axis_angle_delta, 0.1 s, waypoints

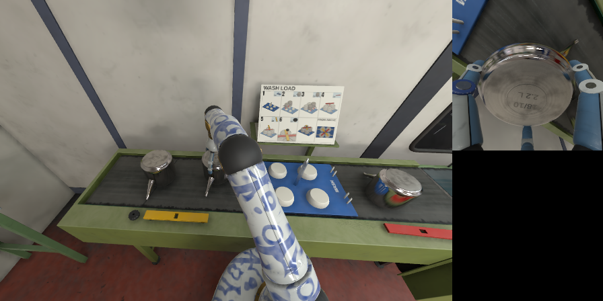R 583 234 124, 1 0 -100, -23 97 0, 140, tips 0 -79 147, 68 38 147, -67 37 147. Base. Camera 24 156 705, 73 4 -68, 6 -100 0

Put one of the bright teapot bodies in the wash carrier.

position: 0.0 -0.1 1.5; rotation: 0.34 -0.02 0.94 0.3; gripper: 12.5; thumb: 0.0 3.0 0.5; index: -4.7 -2.6 0.2; middle: 4.8 -2.6 0.1
base: 0.0 0.0 0.0
